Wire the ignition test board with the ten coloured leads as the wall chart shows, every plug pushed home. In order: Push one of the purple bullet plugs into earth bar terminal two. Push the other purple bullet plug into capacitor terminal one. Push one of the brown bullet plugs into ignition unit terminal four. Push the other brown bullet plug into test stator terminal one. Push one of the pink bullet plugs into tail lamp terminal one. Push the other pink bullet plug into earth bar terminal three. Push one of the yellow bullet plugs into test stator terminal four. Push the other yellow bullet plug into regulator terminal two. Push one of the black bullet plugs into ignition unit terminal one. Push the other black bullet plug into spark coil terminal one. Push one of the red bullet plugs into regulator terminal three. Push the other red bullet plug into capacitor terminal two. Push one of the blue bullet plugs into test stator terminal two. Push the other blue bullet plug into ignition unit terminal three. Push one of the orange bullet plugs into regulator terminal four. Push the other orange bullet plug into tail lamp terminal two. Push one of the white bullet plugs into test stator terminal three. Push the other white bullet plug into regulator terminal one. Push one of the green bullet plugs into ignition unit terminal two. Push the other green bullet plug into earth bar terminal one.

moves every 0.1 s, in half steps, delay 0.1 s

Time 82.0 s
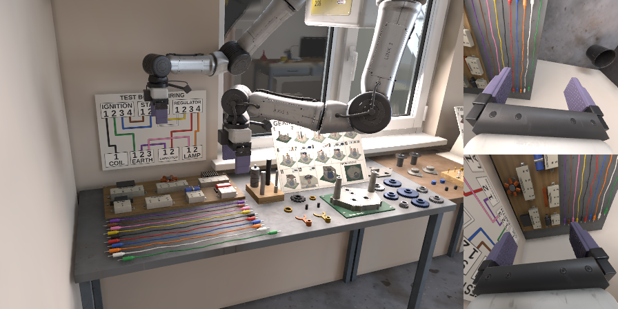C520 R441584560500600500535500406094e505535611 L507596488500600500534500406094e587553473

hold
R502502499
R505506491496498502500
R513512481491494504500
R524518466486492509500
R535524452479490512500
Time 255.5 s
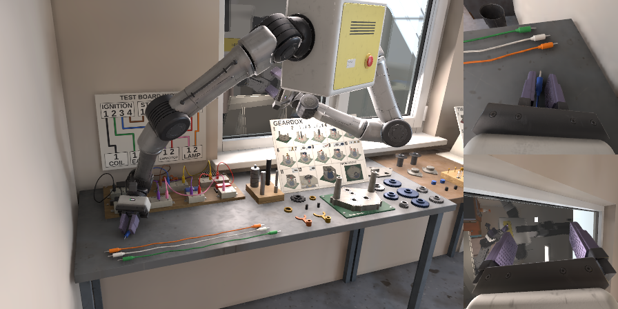C520 R540554613425452546510424436094e652594572 L424658497492555417400501510020e459566500

L502504499500500500481
hold
hold
hold
L504504500500500500500
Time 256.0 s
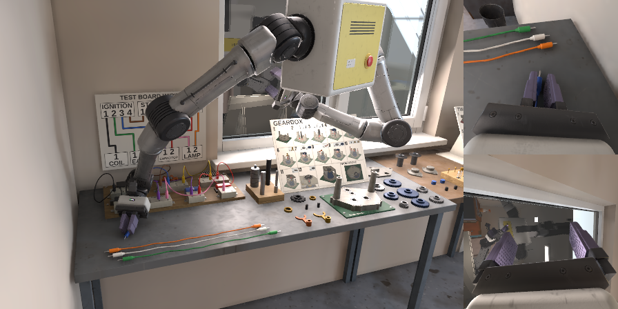C520 R540554613425452546510424436094e652594572 L423658498492555417400500510011e459567500

hold
hold
hold
L504482505504498498500
L503458510510496497500
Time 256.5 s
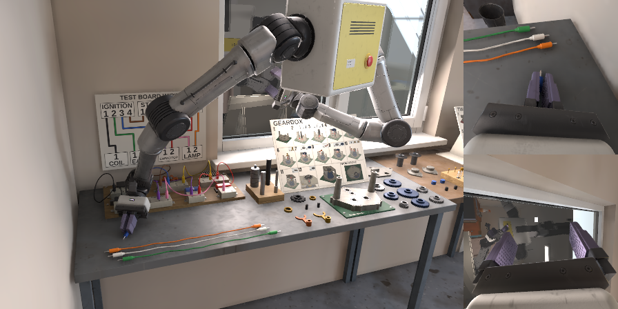C520 R540554613425452546510424436094e652594572 L424658498492555417400500510009e459567500

L493428519517494499500e470434452
L490410529521490499500
L488396545529486500500
L488388559535484499500
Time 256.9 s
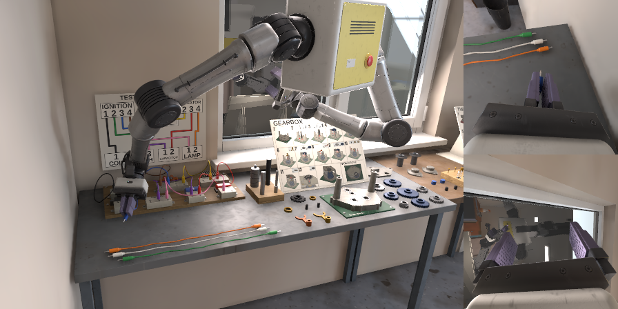C520 R540554613425452546510424436094e652594572 L423642503497565424400500504009e454555491

L486388573538484500500
L484396587538482500500
L485410598538482502500
L485420607539484503500
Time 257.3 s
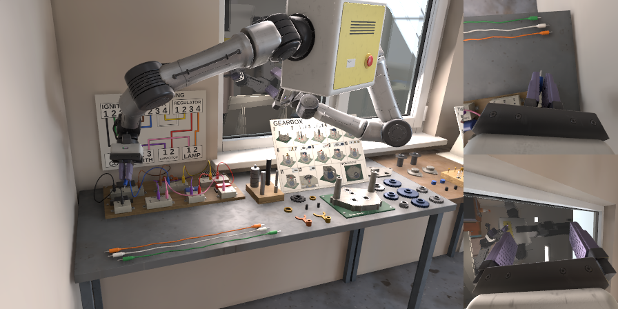C520 R540554613425452546510424436094e652594572 L420620519504583445400500492009e451541482

L483432612540484505500
L483440617540484505500e484486527
L482446620538482506500
L484452619539484508500
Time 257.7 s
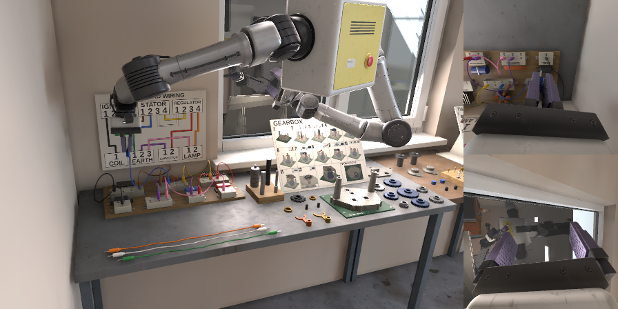C520 R540554613425452546510424436094e652594572 L416606543506596471402500481009e449537485

L485466613540484510500
L487482602538486511500
L486512573539488512500
L489544541540490514500
